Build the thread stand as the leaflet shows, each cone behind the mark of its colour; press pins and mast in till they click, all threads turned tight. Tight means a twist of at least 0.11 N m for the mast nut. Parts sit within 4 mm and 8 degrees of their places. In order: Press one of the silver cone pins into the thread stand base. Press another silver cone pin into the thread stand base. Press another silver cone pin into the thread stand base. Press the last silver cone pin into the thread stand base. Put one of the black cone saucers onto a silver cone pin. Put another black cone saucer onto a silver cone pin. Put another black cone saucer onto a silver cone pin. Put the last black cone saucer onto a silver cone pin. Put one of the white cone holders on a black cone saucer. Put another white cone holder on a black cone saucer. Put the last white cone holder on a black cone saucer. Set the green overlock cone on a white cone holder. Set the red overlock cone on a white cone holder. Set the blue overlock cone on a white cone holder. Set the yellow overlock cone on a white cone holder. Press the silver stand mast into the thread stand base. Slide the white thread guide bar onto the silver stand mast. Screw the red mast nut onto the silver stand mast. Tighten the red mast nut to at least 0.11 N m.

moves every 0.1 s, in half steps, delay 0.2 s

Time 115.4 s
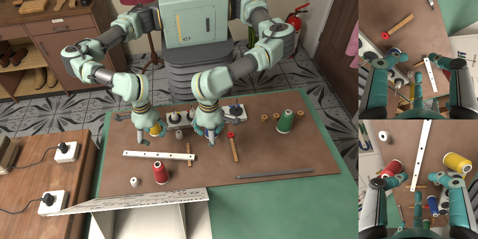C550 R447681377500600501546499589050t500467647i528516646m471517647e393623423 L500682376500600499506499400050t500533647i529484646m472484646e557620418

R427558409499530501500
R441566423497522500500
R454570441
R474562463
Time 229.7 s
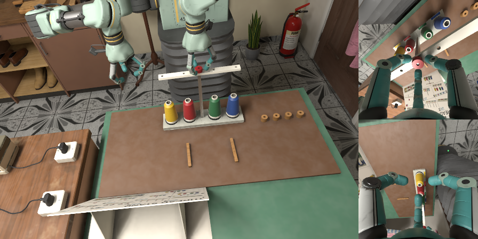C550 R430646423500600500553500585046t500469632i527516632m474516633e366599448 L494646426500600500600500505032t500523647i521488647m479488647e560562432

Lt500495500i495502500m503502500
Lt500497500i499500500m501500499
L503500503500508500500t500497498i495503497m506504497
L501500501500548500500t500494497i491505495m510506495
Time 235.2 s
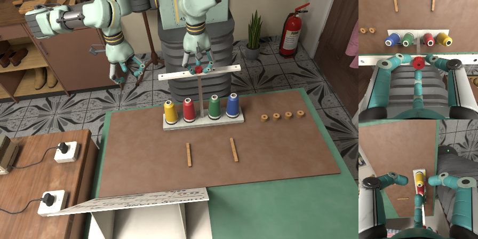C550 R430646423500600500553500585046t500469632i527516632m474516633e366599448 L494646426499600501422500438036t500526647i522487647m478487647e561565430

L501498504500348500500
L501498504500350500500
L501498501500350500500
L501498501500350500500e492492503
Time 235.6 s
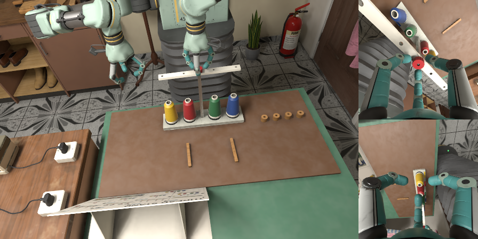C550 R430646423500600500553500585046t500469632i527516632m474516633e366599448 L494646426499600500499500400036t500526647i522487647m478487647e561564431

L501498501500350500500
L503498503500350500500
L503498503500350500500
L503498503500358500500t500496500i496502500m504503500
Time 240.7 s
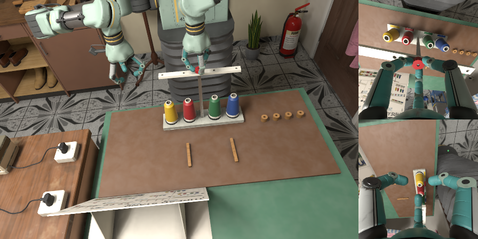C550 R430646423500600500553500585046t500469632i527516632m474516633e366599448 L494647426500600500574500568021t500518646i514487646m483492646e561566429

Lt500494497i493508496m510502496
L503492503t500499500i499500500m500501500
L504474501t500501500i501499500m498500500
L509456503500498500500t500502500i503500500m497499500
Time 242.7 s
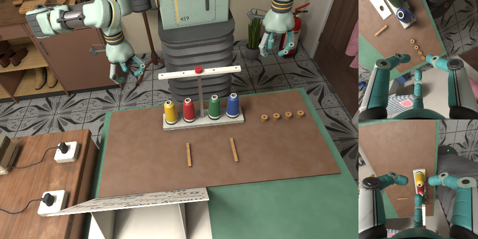C550 R430646423500600500553500585046t500469632i527516632m474516633e365599448 L561639430499600500494500600038t500527646i523486646m477487646e619570469

L501498501
hold
hold
hold
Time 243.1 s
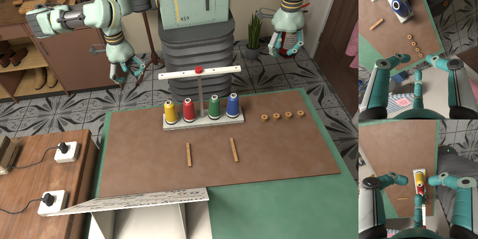C550 R430646423500600500553500585046t500469632i527516632m474516633e365599448 L566639430500600501493499600038t500527646i523486646m477487646e622572472

hold
hold
L499498501
hold
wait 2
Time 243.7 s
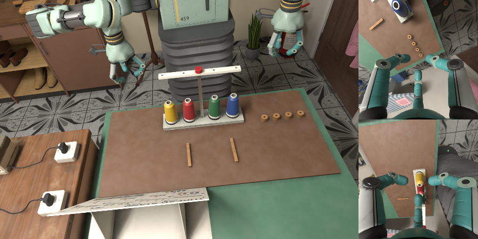C550 R430646423500600500553500585046t500469632i527516632m474516633e365599448 L566639430501600501493499600038t500527646i523486646m477487646e622572471

hold
hold
hold
hold
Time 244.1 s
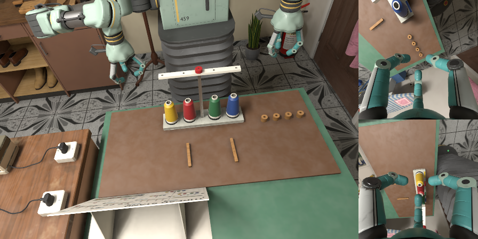C550 R430646423500600500553500585046t500469632i527516632m474516633e365599448 L565639430501600501493500600038t500527646i523486646m477487646e622571471

hold
hold
hold
hold
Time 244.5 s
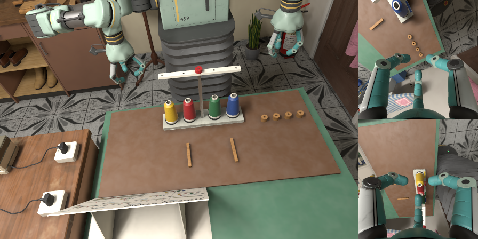C550 R430646423500600500553500585046t500469632i527516632m474516633e365599448 L565639430501600501493500600038t500527646i523486646m477487646e622571471

done
